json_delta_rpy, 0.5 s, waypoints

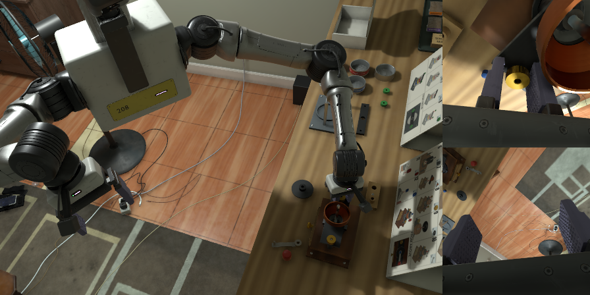R 521 -168 587, 18 19 -96, 4 -98 -18, 94. L 520 422 135, 0 -1 -100, -24 -97 1, 29. Camera 980 -41 1202, -60 17 -78, 42 90 -14

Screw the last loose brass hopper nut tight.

{"right": {"position": {"x": 0.0, "y": -0.2, "z": 0.0}}, "left": {"position": {"x": -0.1, "y": -0.7, "z": -0.1}, "rotation": {"roll": -2.1, "pitch": -0.3, "yaw": 30.0}}}
